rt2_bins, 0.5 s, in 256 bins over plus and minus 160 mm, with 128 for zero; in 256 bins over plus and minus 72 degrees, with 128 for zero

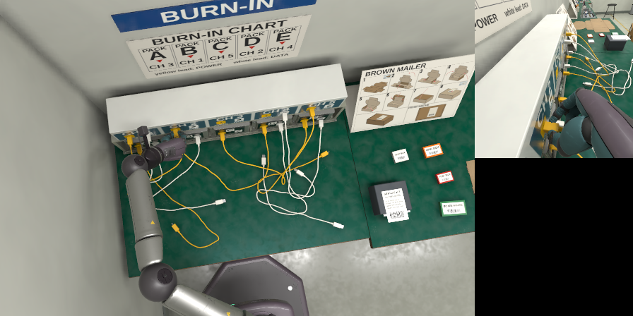R 742 179 203, 63 -1 -78, -13 -99 -9, 1, tips 10 37 122, 16 61 125, 7 45 63, -10 43 56, -22 42 51. Base. Camera 363 34 1581, 18 -4 -98, -17 -99 0

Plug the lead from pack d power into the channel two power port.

0 116 127 133 128 129 127 233 122 102 138 123 158 140 128 128 128 128 128 128 128 128 128 128 128 128
